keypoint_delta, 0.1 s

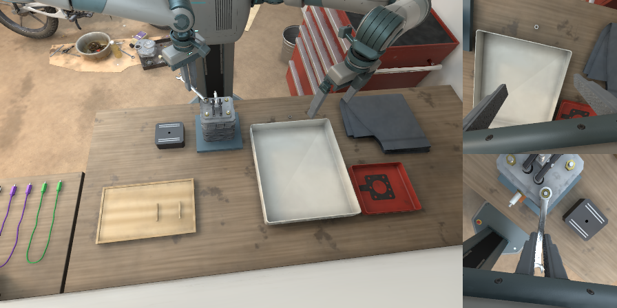R -130 629 578, -2 100 0, -77 -2 -64, 13. L 320 575 454, 0 100 0, 89 0 45, 128. Base. Camera 813, 2 90 44, 100 -2 0

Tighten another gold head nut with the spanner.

R510500507494499493511500514 L501500501499500499499499499 B500500500
